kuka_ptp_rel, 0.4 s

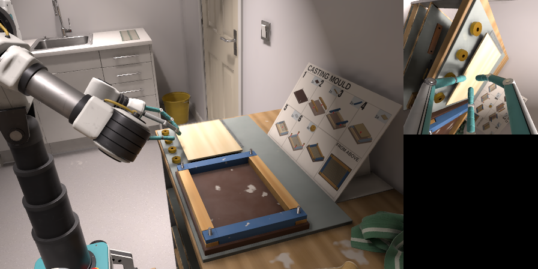R joints 56 30 -111 130 -5 -99 108, 473 -17 924, 77 1 -64, 64 -1 77, 28, tips 0 -20 199, 18 10 199, -18 10 199. Torso joints 447. Base. Camera 314 -1048 1459, 21 86 -47, 96 -27 -6

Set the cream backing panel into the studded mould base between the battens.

PTP_REL {A1 -0.08, A2 -0.37, A3 -0.07, A4 0.08, A5 -0.09, A6 -0.55, A7 0.00}
GRIP(27.8)
SET_base({forward -1.4, left 2.4, turn_left 0.01})
